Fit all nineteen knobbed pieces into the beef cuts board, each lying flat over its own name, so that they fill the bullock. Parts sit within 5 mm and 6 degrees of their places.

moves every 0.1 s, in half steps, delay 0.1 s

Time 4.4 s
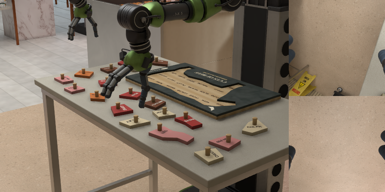C520 R425621808495600496419494442115t500433646i512565647m488565647e496554775 L485616575464589473572545553115t500567646i512435647m488435647e563549630

R554558468499492503500t500511500i500489500m500489500 L567574495524446479500t500489500i500511500m500511500
R572542454498488501500t500511500i500489500m500489500 L591572494526428480500t500489500i500511500m500511500
R594522440499486503500t500512500i500488500m500488500 L613552491524412485500t500489500i500511500m500511500
R613508430497484503500t500511500i500489500m500489500 L627526491522402491500t500489500i500511500m500511500
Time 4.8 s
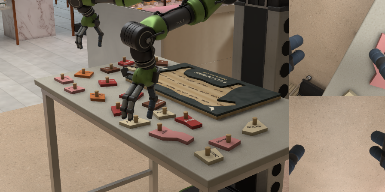C520 R434631802493600494422491438089t500446646i512553647m488553647e506561772 L497629574484596477553528580089t500554646i512448647m488448647e560542624

R628500423495482504500t500511500i500489500m500489500 L636508492524396494500t500489500i500511500m500511500
R634498421494480507500t500512500i500488500m500488500 L638500491527394497500t500489500i500511500m500511500
R635498418494480507500t500512500i500488500m500488500 L637498489522394499500t500489500i500512500m500512500
R632500417493480505500t500512500i500488500m500488500 L635500490513394501500t500488500i500512500m500512500
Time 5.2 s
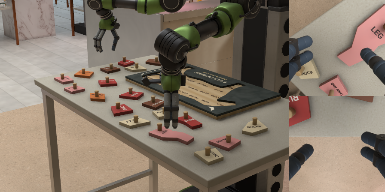C520 R456631788490599491430487430063t500460646i512540647m488540647e530572763 L521631572500599487494513599064t500541646i512460647m488460647e576554625

R625500420496480502500t500512500i500488500m500488500 L633500491506394499500t500488500i500512500m500512500
R616500426501482497500t500512500i500488500m500488500 L629500492502396499500t500488500i500512500m500512500
R603500436501484497500t500512500i500488500m500488500 L621498494500404500500t500487500i500513500m500513500
R586502448501486497500t500504499i500497499m500497499 L607500496500416500500t500495499i500504499m500504499
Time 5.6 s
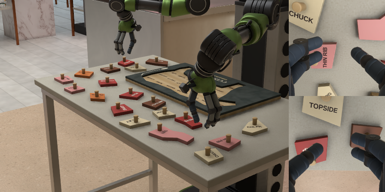C520 R478631774490599489439486422035t500474646i512526647m488526647e556575758 L544632570506600493435509576036t500527646i512474647m488474647e594565633

R564510462503490497500t500512496i500491497m500491497 L584508497500434500500t500488496i500510497m500510497
R544518475504492494500t500502499i500498499m500498499 L560518498500452500500t500496499i500503499m500503499
R524526485506496493500t500509498i500493499m500493499 L535526500499472498500t500490497i500508498m500508498
R512528493t500498502i500500502m500500502 L518528501499486498500t500502502i500500502m500500502
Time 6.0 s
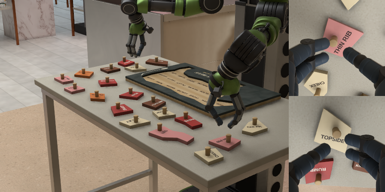C520 R489633767493599491443489418019t500482644i512519645m488519645e569573758 L559634569507600497411508545018t500517644i512482645m488482645e604570641

R504520498t500503500i500498500m500498500 L507518501t500498500i500502500m500502500
R503510501t500509497i500493498m500493498 L503508501t500505502i500498501m500498501
R502502504500500500500t500497501i500501500m500501500
Ri500502501m500502501 Li500498501m500498501
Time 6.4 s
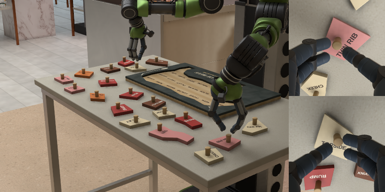C520 R490637766495600492443491418010t500488643i512515645m488515645e569573759 L560637569508600497410509542017t500517645i512483646m488483646e605571643

hold
hold
hold
hold
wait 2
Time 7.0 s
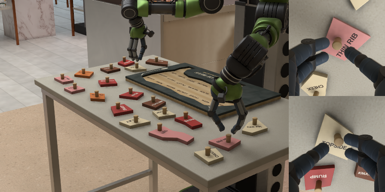C520 R490637766495600492444491418020t500480645i512518646m488518646e569573759 L560637569508600496410509542021t500519645i512481647m488481647e605571643

R498514501 L502510504
R496528500 L502524504498498501500
R496536500 L502532504
R497534499t500504500i500496500m500496500 L501532502t500496500i500505500m500505500
R500526500t500505500 L501524502t500495500
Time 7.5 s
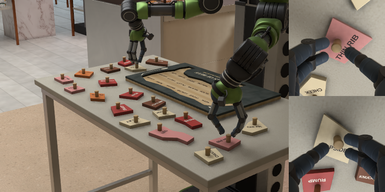C520 R489640766495600493443491418020t500480645i512518646m488518646e568573759 L560640569508600496409509541021t500519645i512481647m488481647e605571643

R501516502t500505500i500495500m500495500 L501514502i500506500m500506500
Rt500505500i500495500m500495500 Lt500495500i500506500m500506500
Rt500505500i500495500m500495500 Lt500495500i500506500m500506500
R501496502t500505500i500495500m500495500 Lt500495500i500506500m500506500
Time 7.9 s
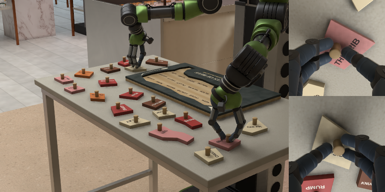C520 R489644766495600493444491418011t500486646i512514646m488514646e567574759 L560644569508600496409509541010t500514645i512487647m488487647e605571642

R501490502t500505500i500495500m500495500 Lt500499500i500506500m500506500
R502468499t500502499i500499499m500499499 Lt500498499i500502499m500502499
R500444500495502504500t500505497i500497498m500497498 Lt500495498i500504498m500504498
R494414502470506522500t500507496i500496497m500495497 Lt500492496i500505497m500504497
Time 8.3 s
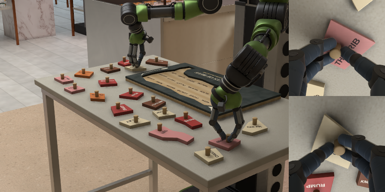C520 R489642766495600492443491418004t500489646i512510647m488510647e568574759 L560644569508600496409509541005t500513646i512491648m488491648e605571642

R485398500446514541500t500506497i500496498m500495498 Lt500492497
R456408480447536544500i500496499 L503498501m500505498
R427434451464558537500 Li500506498
R415464413481576521500
